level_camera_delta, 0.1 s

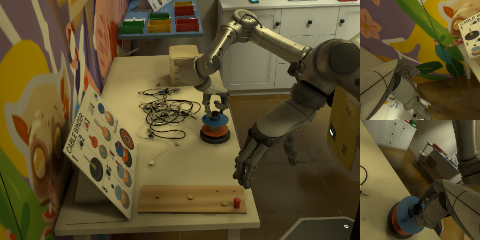R 112 728 1300, 0 100 0, 89 0 45, 20, tips 14 26 134, 17 76 136, 7 47 80, -10 43 71. L 155 470 616, -1 100 0, 90 0 43, 104, tips 9 10 133, 25 -112 135, 6 -113 135, -11 -113 131. Base. Camera 838, -2 50 86, 100 3 0

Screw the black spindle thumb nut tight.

R502500501500500500487t502510500i500490500m500500499r500500500 L500500500500500500500 B500500500
